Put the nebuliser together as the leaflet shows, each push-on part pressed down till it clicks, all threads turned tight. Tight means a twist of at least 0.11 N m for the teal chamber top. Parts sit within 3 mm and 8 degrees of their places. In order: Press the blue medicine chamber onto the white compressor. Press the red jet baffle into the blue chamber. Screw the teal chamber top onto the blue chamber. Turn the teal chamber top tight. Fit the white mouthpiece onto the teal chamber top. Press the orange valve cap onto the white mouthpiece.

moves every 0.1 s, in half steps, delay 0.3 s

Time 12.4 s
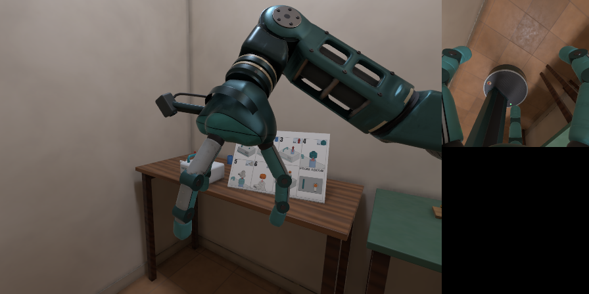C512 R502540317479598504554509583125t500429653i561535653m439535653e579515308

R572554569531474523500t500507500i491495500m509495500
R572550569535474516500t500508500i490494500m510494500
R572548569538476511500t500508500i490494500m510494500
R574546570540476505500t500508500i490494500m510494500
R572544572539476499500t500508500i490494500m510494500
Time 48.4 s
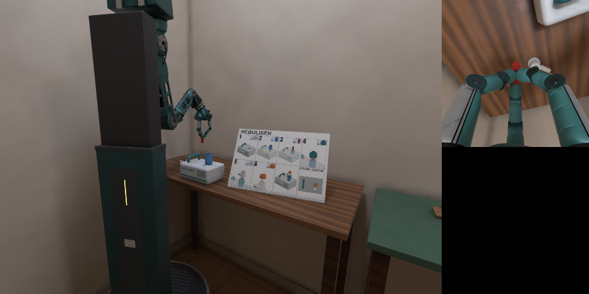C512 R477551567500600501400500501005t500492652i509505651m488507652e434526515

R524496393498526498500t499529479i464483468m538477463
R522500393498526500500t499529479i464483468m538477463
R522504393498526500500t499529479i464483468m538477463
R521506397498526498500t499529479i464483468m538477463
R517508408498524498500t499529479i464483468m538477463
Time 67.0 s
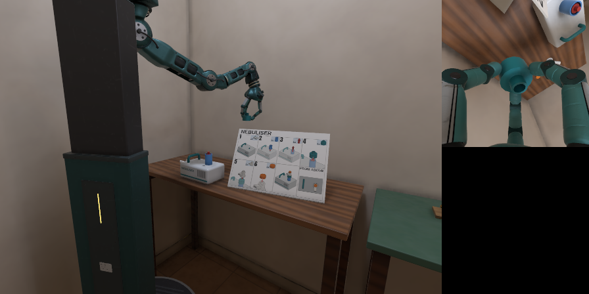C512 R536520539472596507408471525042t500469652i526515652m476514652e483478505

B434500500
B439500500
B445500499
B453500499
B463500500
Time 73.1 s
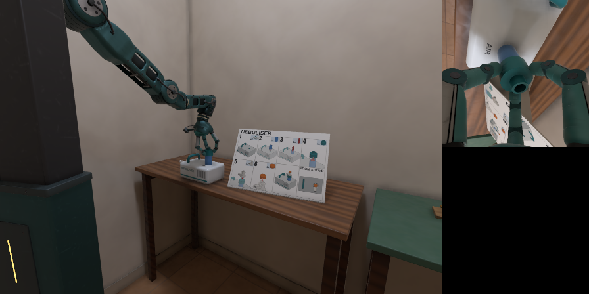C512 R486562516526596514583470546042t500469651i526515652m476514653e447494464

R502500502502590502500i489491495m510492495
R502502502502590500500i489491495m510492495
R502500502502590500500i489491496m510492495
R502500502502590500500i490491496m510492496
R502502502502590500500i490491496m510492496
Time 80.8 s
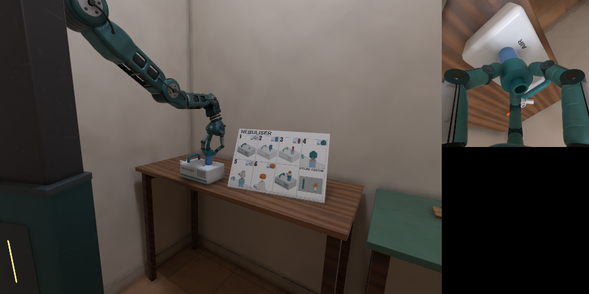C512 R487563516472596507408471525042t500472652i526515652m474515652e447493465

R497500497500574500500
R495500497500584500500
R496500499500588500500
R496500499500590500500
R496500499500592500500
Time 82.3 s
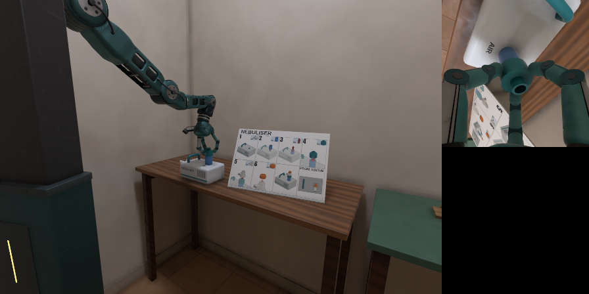C512 R486563516523596518574471561042t500471652i525515652m474515652e446494464

R503500503502590500500
R503500503500588500500
R502498502500582500500
R504498501502572500500
R504500501502564498500
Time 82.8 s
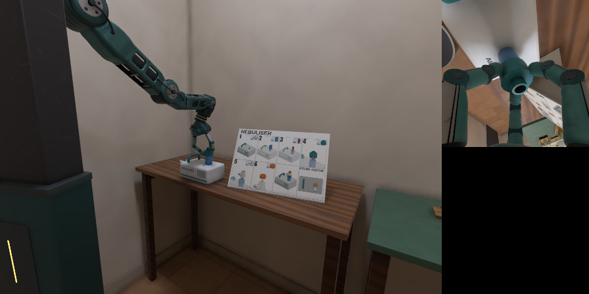C512 R486563517529596495595471488042t500471652i525515652m474515652e447493465

R504498499502558498500
R504498499502556498500
R504500499500556498500
R504498499500558498500
R505500497500558500500
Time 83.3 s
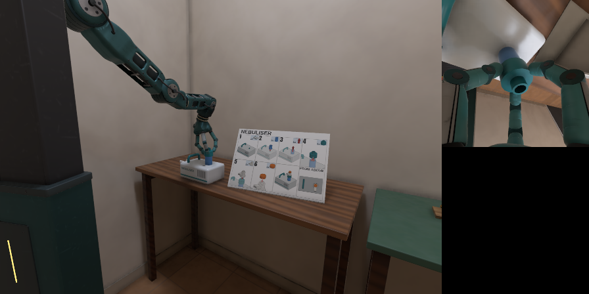C512 R486563517523596482576471442042t500471652i526515652m474515652e447493465

R503502497502558500500
R503502497500558498500
R503502497500558498500
R506502499500552498500
R505502497500540498500
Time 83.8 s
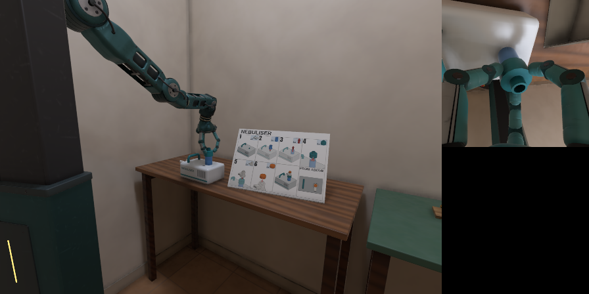C512 R486563517511596473538471412042t500472652i526515652m475515653e447492465

R503502495500526498500
hold
hold
hold
Rt500504499i494497499m506497498
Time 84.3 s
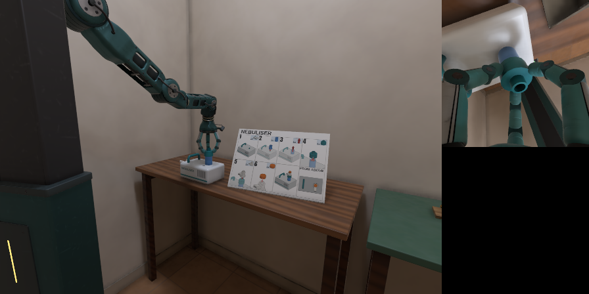C512 R486562517502596471506471404041t500472652i525514652m475514652e447493465

Rt500499500i499500500m501500500
R501500496i501500500m499500500
R502496498t500499500i501501500m499501500
R502486498t500499500i502501500m498501500
R500470500t500498500i502501500m497502500
R500454500t500493500i506503500m493504500
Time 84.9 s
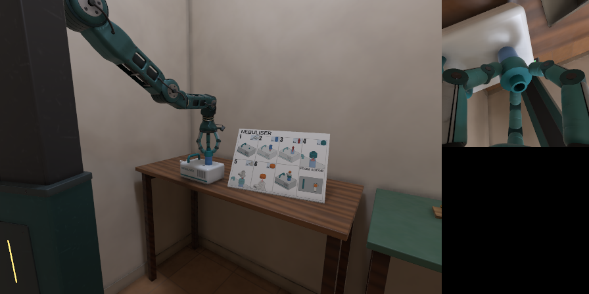C512 R486562517502596471506471404044t500469652i526515652m474515653e447493465

R500446498t500493500
R500462498502496500500t500496500
R498482498506492499500i502501500
R498492498511484495500
R498492498515476493500
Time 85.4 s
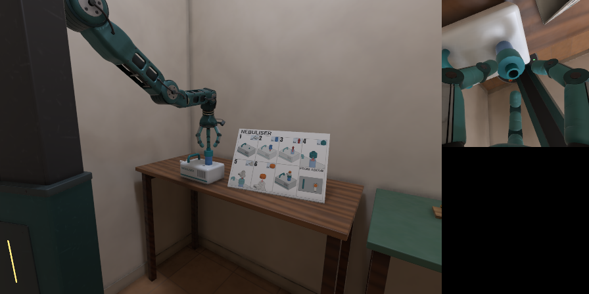C512 R486552517503596472506472404059t500461653i532518652m467519653e446495464

R498494498517472492500
R498494498517474492500
R498496498513480495500
R498498498507486496500
hold
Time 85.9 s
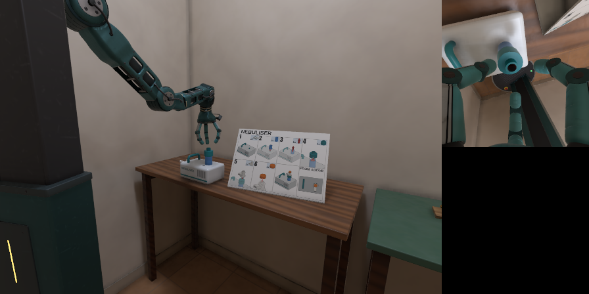C512 R486550517512598484522482404060t500461653i533519652m467519653e443503457

hold
hold
B503500500
B510500500
B522500500
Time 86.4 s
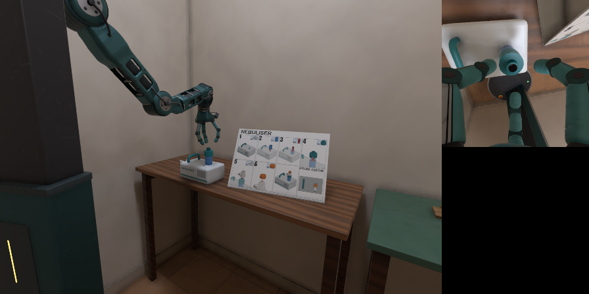C512 R486550517515598490530486406060t500461653i533519652m467519653e442504456

B534500500
B544500501
B553500501
B560500501
B565500501
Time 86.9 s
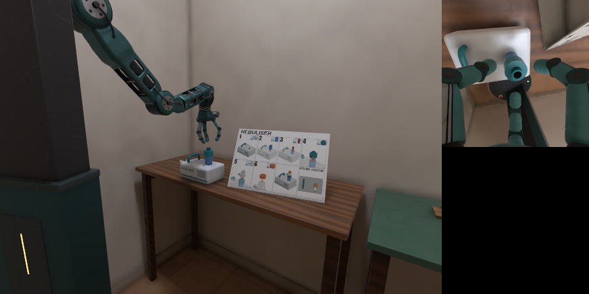C512 R488549526515598491530487406060t500462653i533519652m467519653e445504468

B567500501
B569500501
B567500501
B563500501
B558500500
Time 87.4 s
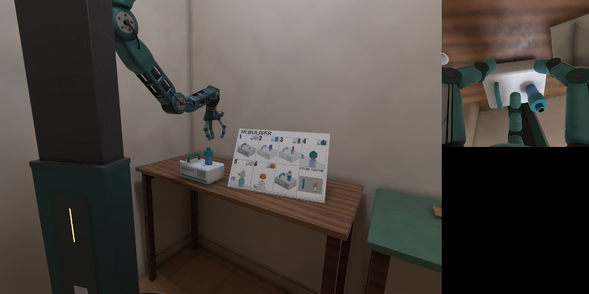C512 R495550559515598490530486406060t500462653i533519652m467519653e453504501

B551500500
B541500500
B530500501
B519500500
hold
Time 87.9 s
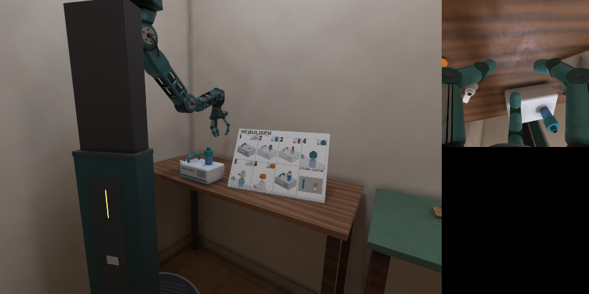C512 R502550590515598490530486406060t500462653i533519652m467519653e459504529

hold
hold
hold
hold
hold
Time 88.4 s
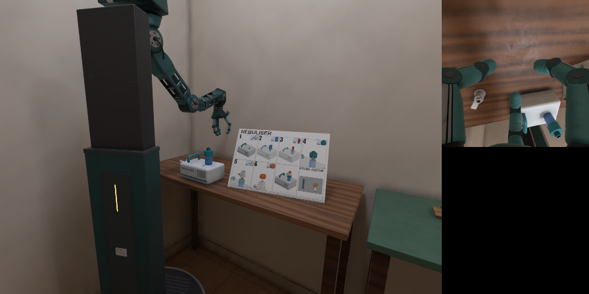C512 R504550596515598490530486406060t500462653i533519652m467519653e460504534

R498506502502490498500
R493510497505478497500
R487518495509462492500
R485524495512446487500
R481530496511436483500
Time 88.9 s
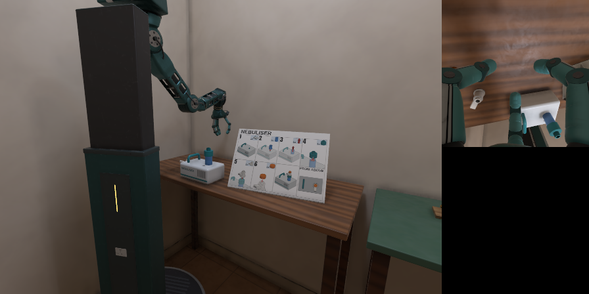C512 R503551596517598492535487407060t500462653i533519652m467519653e459506533

R481532498508432482500
R481532498504430481500
R481528496502432479500
R481526496499432478500
R481524496497432476500
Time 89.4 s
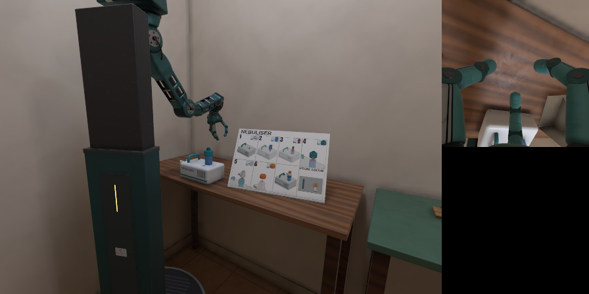C512 R499558596529595513575486436060t500462653i533519652m467519653e455512526

R481522496493432475500
R479522496490434473500
R479520496488434472500
R478518494486434472500
R478516493484436473500
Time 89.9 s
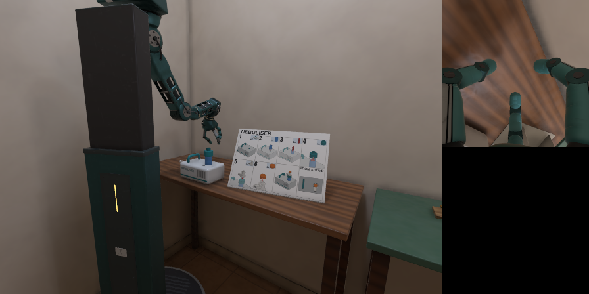C512 R494564595535589530594466491060t500462653i533519652m467519653e451515524

R478514493482436473500
R478512493481436471500
R476512493480436472500
R474512491478436472500
R473512489478436472500
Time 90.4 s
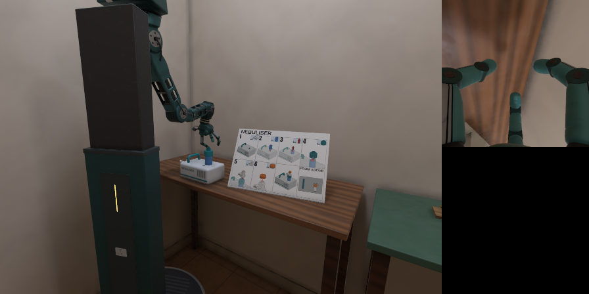C512 R489568593536584540570448548060t500462653i533519652m467519653e445517523

R473512488478438474500
R471510488478438474500
R471508488478438472500
R468508486480436472500
R468510484480436474500
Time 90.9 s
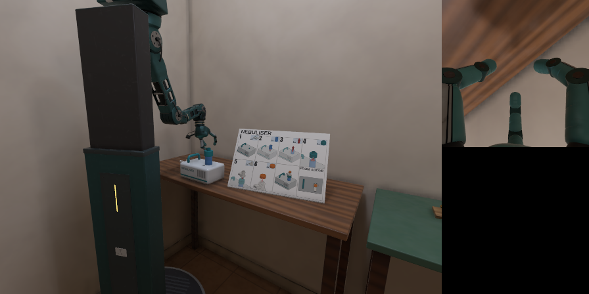C512 R482571591532584543517450585060t500462653i533519652m467519653e438520521

R468510484478436474500
R466510483478436474500
R466510483480436474500
R463510481482436473500
R463510481482436473500
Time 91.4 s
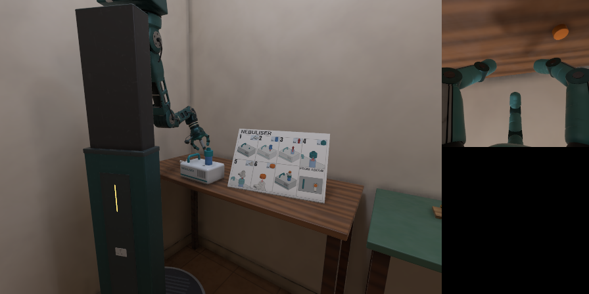C512 R474574587527586544455471584060t500462653i533519652m467519653e431524512

R463512479484436475500
R463512479484434475500
R460512478486434474500
R458512476486434474500
R460512476489438476500
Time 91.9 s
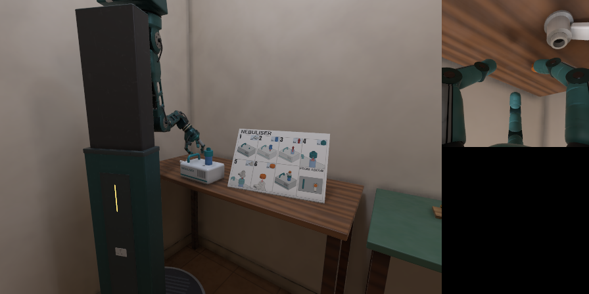C512 R464577582521587544411499546060t500462653i533519652m467519653e425527498

R463512479491442477500
R472510484494456483500
R481506490496470491500
R491504496499486496500
hold
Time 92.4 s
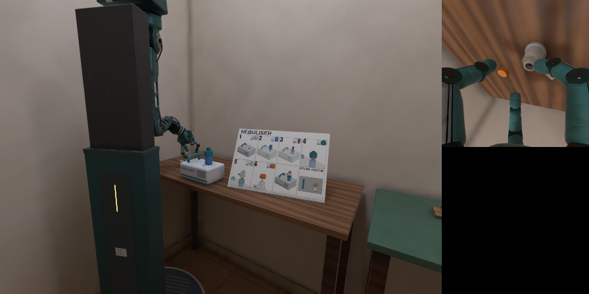C512 R453580576516588544403522491060t500462653i533519652m467519653e424527483

R500500500500500500500
hold
hold
R500504502497500503500t500502500i499499500m502499500
R501510506493502504500t500505499i494497499m507496498
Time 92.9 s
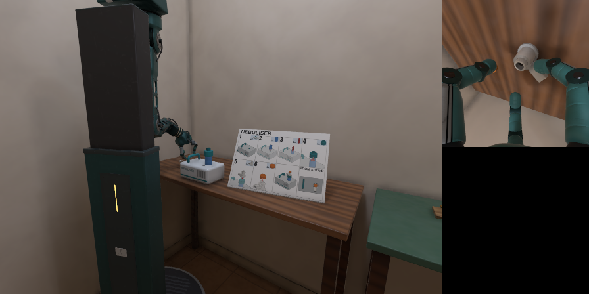C512 R452580576515588545405525481060t500462653i533519652m467519653e424527481

R503526512487502505500t500502500i499499500m502499500
R501542516483504506500
R501552514485502507500
R502550508491502504500
R502538502
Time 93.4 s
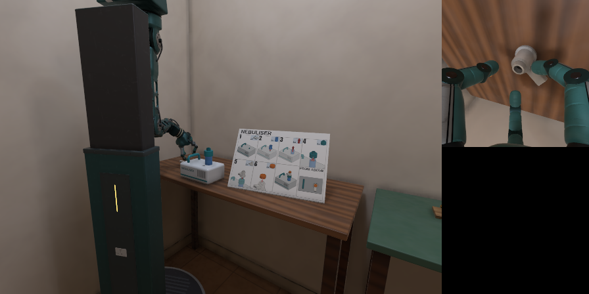C512 R452585577512592537404520481054t500464652i530518652m470518652e424527487

R500524500498500500500
R500512500
R500504500
hold
hold
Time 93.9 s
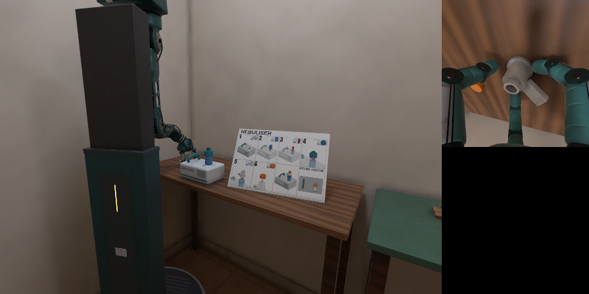C512 R452594578510594532403517480055t500464652i531518652m469518653e424527492

Rt500505500i496498500m505497500
hold
Rt500505500i496498500m505497500
Rt500505500i496498500m505497500
Rt500505500i496498500m505497500
Rt500505500i496498500m505497500
Rt500505500i496498500m505497500
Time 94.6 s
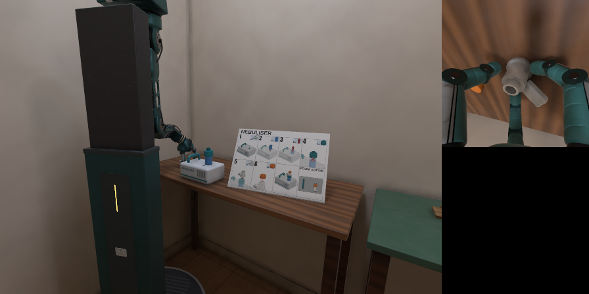C512 R452594578510594532403517480043t500471652i527515652m475514653e424527492

Rt500505500i496498500m505497500
Rt500501500i499499500m501499500
Rt500512495i485491493m516491492
Rt500524487i471483482m530482479
Rt500533480i462478470m539477467
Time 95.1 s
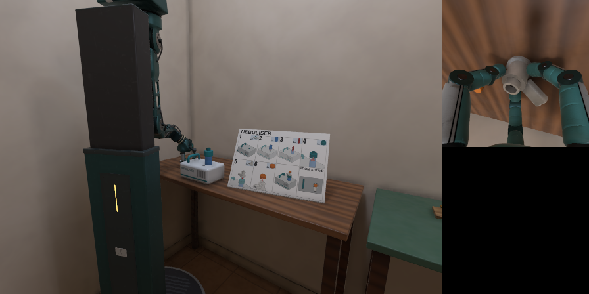C512 R452594578510594532403517480033t500476653i523513653m480512653e424527492

R500496500500502500500t500531481m538478469
R498486500502504500500i463479472m537479470
R498482500506516499500
R498490500512536497500
R498496500520554498500
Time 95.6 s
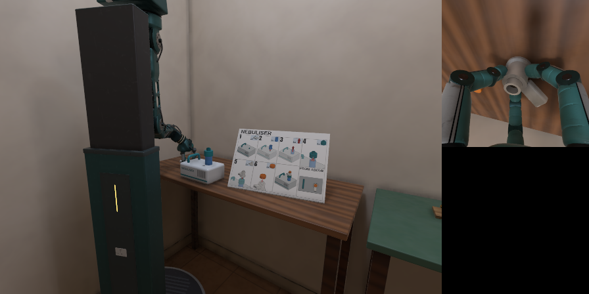C512 R452594578511594532403517481027t500479651i520512651m482510651e424527492

R498500502524564499500
R498500502525570503500
R499498504526570505500
R499496504524570509500
R499496506525568511500
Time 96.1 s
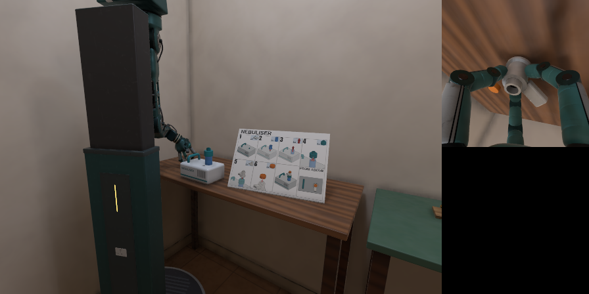C512 R452592578527588539405518525027t500479651i520512651m482510651e423527498

R502494508526568515500
R502494508526568517500
R504494507527566521500
R504492509527564523500
R505490511526564525500
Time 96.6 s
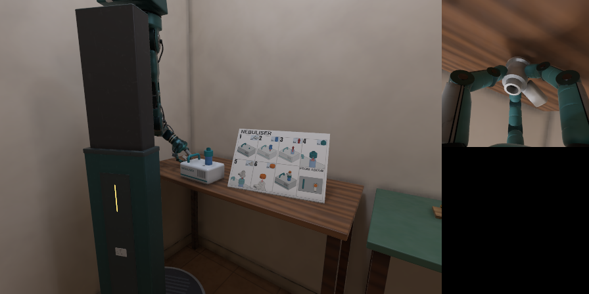C512 R452590580543582537438498578027t500479651i520512651m482510651e422524510

R504490511524564527500
R505488513525564529500
R507488515523564532500
R507486515524562534500
R509486514522560534500
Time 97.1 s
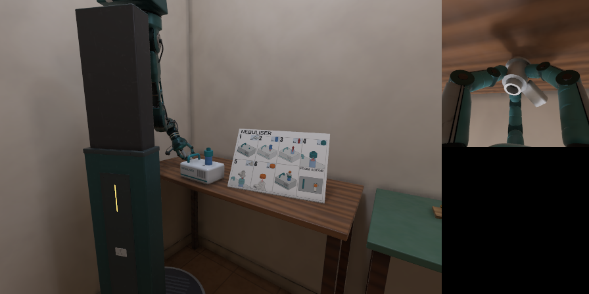C512 R453588582545584530495469595027t500479651i520512651m482510651e425522517

R509484514520560535500
R512484516520562537500
R512484516518562537500
R514480515517560539500
R514478515515560540500
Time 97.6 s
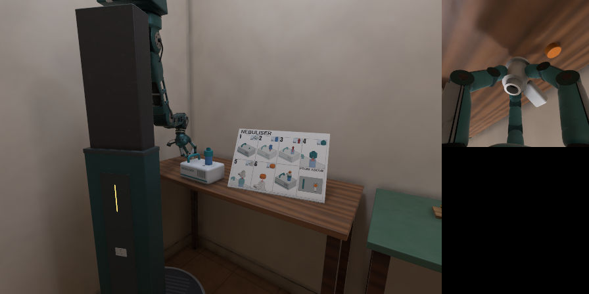C512 R455585586534591525556459572027t500479651i520512651m482510651e432521520

R516476515510562539500
R517474515507562540500
R521472512505562540500
R522470507502564538500
R525468503496564538500
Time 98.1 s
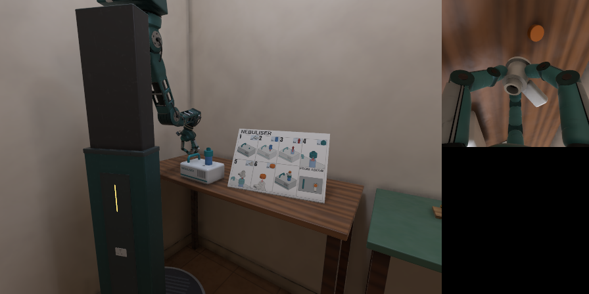C512 R458579590515596522595480523027t500479651i520512651m482510651e440519521

R528464496492562537500
R530462487487562536500
R531460473485564534500
R534460460482564532500
R535460445480564531500
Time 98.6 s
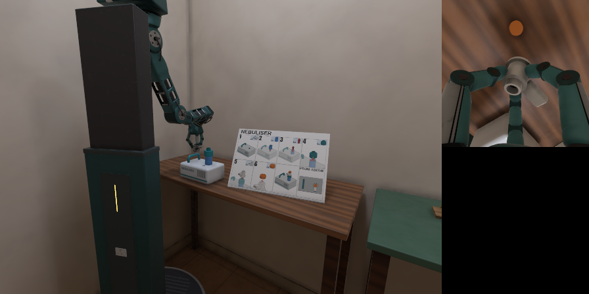C512 R464571591492598518593513466027t500479651i520512651m482510651e447518520

R537460433479566527500
R535462417479566525500
R535466405480566523500
R533468397484566520500
R530472393487564517500
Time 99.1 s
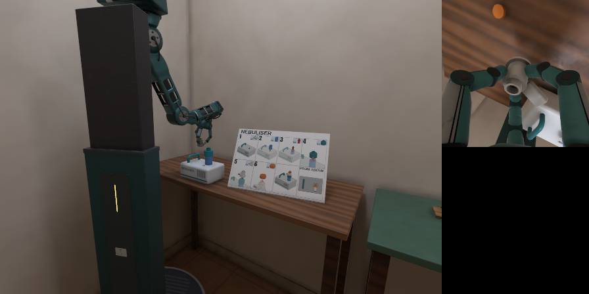C512 R474559575472595512546524415027t500479651i520512651m482510651e449521510

R526476392488562513500
R525480390490562510500
R523482391492562510500
R521484389493560508500
R521486389493558506500
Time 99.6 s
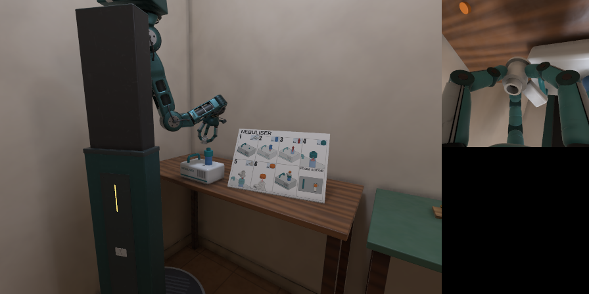C512 R481552550467592520494518402027t500479651i520512651m482510651e441525495

R520488393495556505500
R515490411497548503500
R511494436496534501500
R506498464496520501500
R503500485
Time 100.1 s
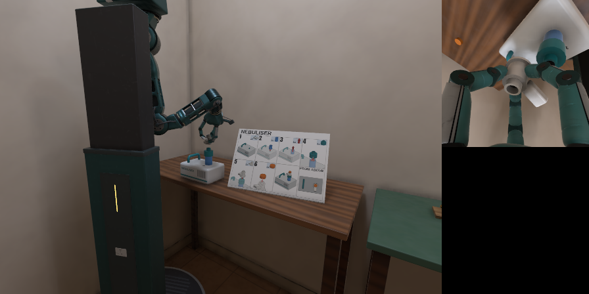C512 R486548522475591533443514419027t500479651i520512651m482510651e431527488

hold
hold
hold
R500504500500496500500
R500508500500494500500
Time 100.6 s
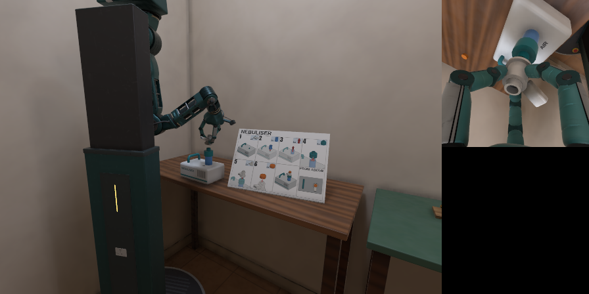C512 R487547516479591535433512427027t500479651i520512651m482510651e430527488

R500514502500490500500
R502518502500488500500i463480471m537479470
R502516502498488500500
R500512502498492500500
R500510500
